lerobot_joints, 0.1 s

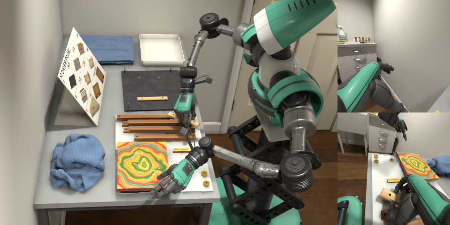R joints 83 60 -96 125 86 -38 11, 356 -42 76, -28 20 -94, 56 83 1, 10, tips 18 29 107, 18 64 108, 6 44 64, -10 43 57, -22 42 52. L joints 70 75 -85 123 1 -80 148, 554 363 153, 75 -1 -66, -28 -91 -31, 96, tips 15 12 123, 24 -106 124, 6 -106 125, -10 -40 67, -21 -39 59. Torso joints 235. Base. Camera 728 1358 1300, -15 -76 -63, -99 13 7
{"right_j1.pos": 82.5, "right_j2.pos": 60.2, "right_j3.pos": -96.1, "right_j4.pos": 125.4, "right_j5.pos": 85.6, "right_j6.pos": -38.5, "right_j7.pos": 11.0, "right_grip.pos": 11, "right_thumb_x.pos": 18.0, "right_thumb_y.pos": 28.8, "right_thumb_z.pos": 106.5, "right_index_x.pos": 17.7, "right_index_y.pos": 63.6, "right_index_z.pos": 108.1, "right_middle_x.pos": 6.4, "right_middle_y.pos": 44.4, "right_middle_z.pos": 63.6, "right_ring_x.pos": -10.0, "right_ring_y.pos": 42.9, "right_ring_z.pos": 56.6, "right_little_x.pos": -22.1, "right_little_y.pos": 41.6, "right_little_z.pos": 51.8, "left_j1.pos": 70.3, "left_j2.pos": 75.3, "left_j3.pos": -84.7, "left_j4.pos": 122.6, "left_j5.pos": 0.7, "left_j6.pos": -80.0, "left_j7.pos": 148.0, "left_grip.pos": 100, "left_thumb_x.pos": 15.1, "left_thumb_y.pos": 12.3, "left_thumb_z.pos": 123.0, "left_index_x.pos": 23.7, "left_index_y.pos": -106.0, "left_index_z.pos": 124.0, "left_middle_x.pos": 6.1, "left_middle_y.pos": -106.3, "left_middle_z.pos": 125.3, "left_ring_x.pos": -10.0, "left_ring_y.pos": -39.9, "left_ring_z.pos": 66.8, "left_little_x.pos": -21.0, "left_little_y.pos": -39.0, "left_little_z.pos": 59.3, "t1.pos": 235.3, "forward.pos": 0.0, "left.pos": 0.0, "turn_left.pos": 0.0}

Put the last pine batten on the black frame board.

{"right_j1.pos": 82.1, "right_j2.pos": 65.2, "right_j3.pos": -95.7, "right_j4.pos": 126.9, "right_j5.pos": 80.5, "right_j6.pos": -37.4, "right_j7.pos": 18.7, "right_grip.pos": 0, "right_thumb_x.pos": 17.5, "right_thumb_y.pos": 31.6, "right_thumb_z.pos": 104.9, "right_index_x.pos": 18.6, "right_index_y.pos": 58.4, "right_index_z.pos": 106.4, "right_middle_x.pos": 6.3, "right_middle_y.pos": 44.3, "right_middle_z.pos": 64.2, "right_ring_x.pos": -10.0, "right_ring_y.pos": 42.8, "right_ring_z.pos": 57.6, "right_little_x.pos": -21.7, "right_little_y.pos": 41.4, "right_little_z.pos": 52.0, "left_j1.pos": 70.3, "left_j2.pos": 75.3, "left_j3.pos": -84.7, "left_j4.pos": 122.5, "left_j5.pos": 0.7, "left_j6.pos": -80.0, "left_j7.pos": 148.0, "left_grip.pos": 100, "left_thumb_x.pos": 15.0, "left_thumb_y.pos": 12.0, "left_thumb_z.pos": 123.1, "left_index_x.pos": 23.6, "left_index_y.pos": -106.0, "left_index_z.pos": 124.0, "left_middle_x.pos": 5.3, "left_middle_y.pos": -105.8, "left_middle_z.pos": 125.2, "left_ring_x.pos": -10.2, "left_ring_y.pos": -40.2, "left_ring_z.pos": 66.5, "left_little_x.pos": -21.0, "left_little_y.pos": -38.8, "left_little_z.pos": 59.9, "t1.pos": 235.3, "forward.pos": 0.0, "left.pos": 0.0, "turn_left.pos": 0.0}
